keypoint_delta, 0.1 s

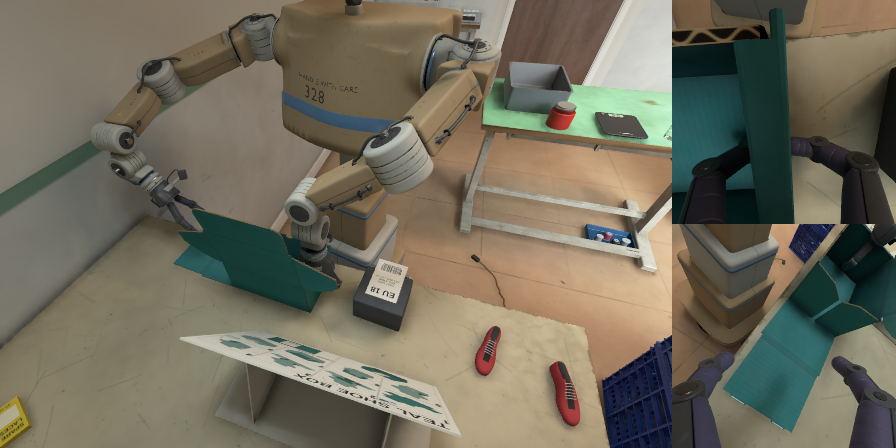R -415 639 662, 62 76 -21, 15 -37 -92, 105, tips 0 -62 146, 0 60 147. L -66 720 490, 2 100 4, 92 0 -38, 4, tips 0 10 130, 0 -11 129. Base. Camera 735, -2 70 71, 100 3 0

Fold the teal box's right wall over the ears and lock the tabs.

R499500493479506492502514526t500506500i500489500 L500507499498500503506500499t500492495i500513492
